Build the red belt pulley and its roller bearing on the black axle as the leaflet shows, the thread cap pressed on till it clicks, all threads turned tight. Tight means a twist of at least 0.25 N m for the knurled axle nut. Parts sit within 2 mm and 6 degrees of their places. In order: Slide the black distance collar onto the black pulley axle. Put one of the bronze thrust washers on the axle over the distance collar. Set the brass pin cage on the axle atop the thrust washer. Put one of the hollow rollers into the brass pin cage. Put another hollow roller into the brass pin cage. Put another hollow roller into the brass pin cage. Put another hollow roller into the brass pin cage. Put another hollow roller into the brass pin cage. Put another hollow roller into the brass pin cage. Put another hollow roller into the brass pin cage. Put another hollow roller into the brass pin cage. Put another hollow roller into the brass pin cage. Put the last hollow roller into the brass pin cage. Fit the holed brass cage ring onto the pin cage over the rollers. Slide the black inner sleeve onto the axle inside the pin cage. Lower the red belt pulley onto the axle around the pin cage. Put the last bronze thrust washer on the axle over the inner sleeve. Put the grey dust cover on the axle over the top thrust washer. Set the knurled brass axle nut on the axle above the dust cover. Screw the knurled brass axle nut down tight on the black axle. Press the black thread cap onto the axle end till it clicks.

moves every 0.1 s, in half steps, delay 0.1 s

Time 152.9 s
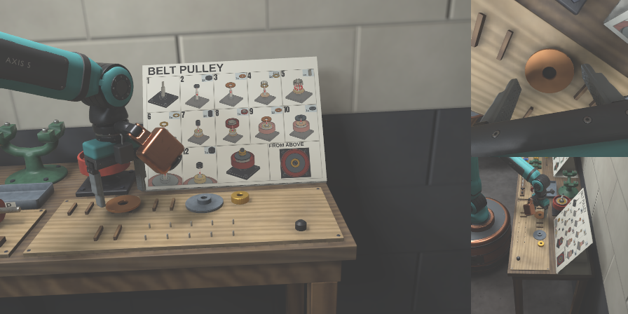C521 R440597449500600500570500572086

R499520498502498499500
R500520500
R499514498
R499506498500500500500
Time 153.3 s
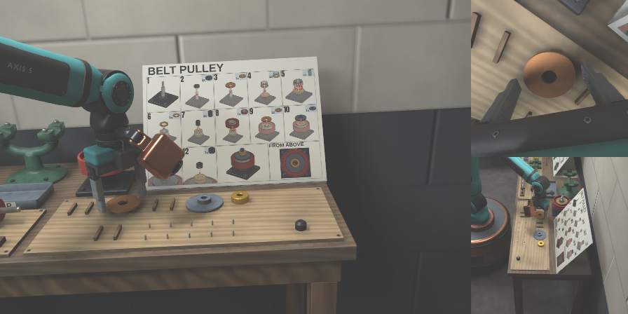C521 R440600449500600500569500572086

hold
hold
R499498498500500500460
R499498498500500500460
R499498498500500500460
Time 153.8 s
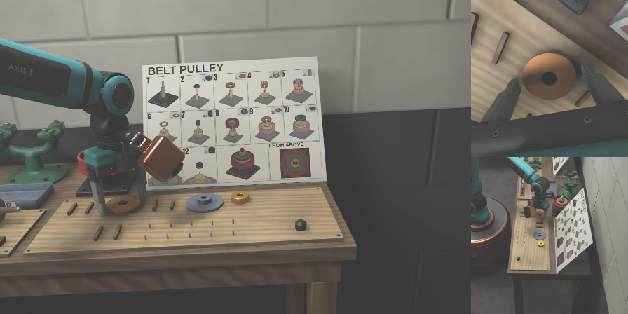C521 R440601449500600500569500572074

R499498498500500500490
R499494498500500500490
R499472498500500500490
R500446500
R497420504
